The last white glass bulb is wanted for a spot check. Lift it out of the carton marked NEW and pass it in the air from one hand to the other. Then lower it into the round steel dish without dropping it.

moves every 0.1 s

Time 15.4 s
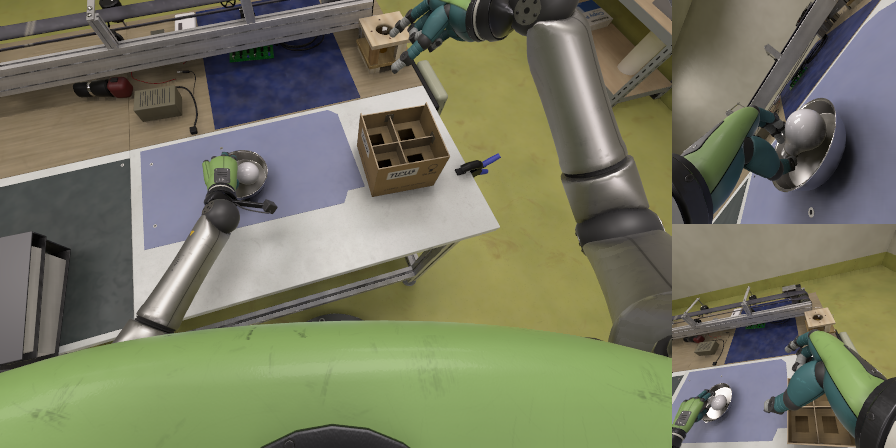C567 R527592373428569498506509599059t515497624i515597626m506544574r490540566l479539560e601601289 L430669358470585543502546411033t516476624i524427625m507430626r490458557l478458551e415629235

L505477493t499517500i500483500m500482499r500503504l500501504
L507470490t499517500i500483500m500484500r500501505l500501503
L509462487i500491500l501503504
L511455485i500498500r500500504l501502503e489496496
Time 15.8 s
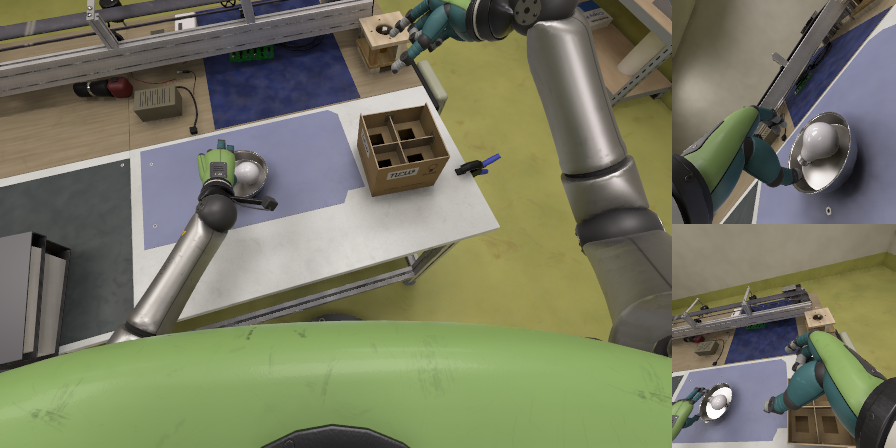C567 R527592373428569498506509599059t515497624i515597626m506544574r490540566l479539560e601601289 L433656354470585543502546411073t515496624i524407626m507410625r490460563l478460556e413629233

L511454484r500500502l501501504
L511455484r500500502
L509465487r500500502
L507475491
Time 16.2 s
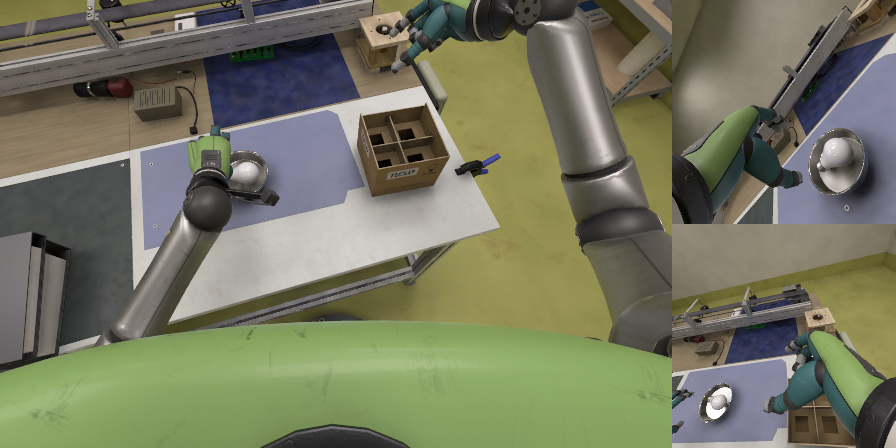C567 R527592373428569498506509599059t515497624i515597626m506544574r490540566l479539560e601601289 L438637347470585543502546411075t515498624i524408626m507408625r490460565l479462559e410628232

L503488496
L501496499
L500500500
hold
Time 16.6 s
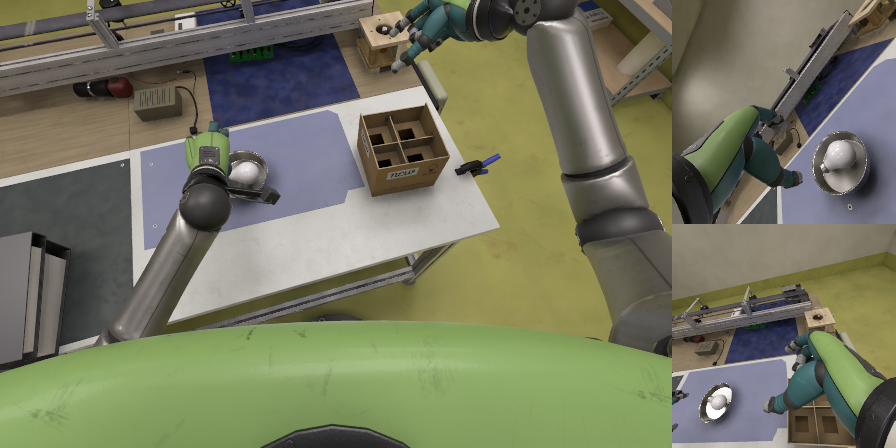C567 R527592373428569498506509599059t515497624i515597626m506544574r490540566l479539560e601601289 L439634346470585543502546411075t515498624i524408626m507408625r490460566l479461560e411628232

hold
hold
hold
hold
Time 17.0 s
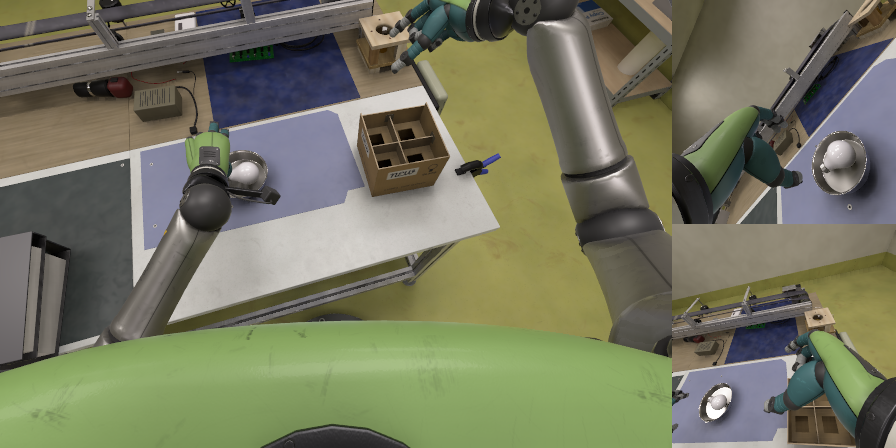C567 R527592373428569498506509599059t515497624i515597626m506544574r490540566l479539560e601601289 L439634346470585543502546411075t515498624i524408626m507408625r490460566l479461560e411628232

hold
hold
hold
hold
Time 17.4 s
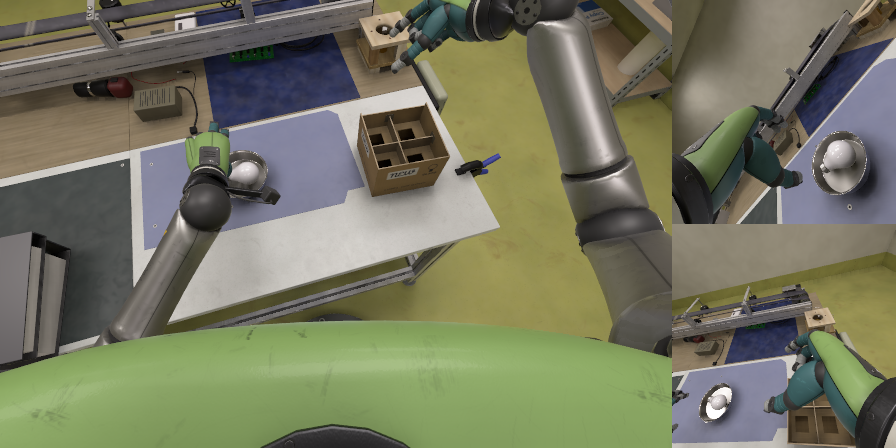C567 R527592373428569498506509599059t515497624i515597626m506544574r490540566l479539560e601601289 L439634346470585543502546411075t515498624i524408626m507408625r490460566l479461560e411628232

done
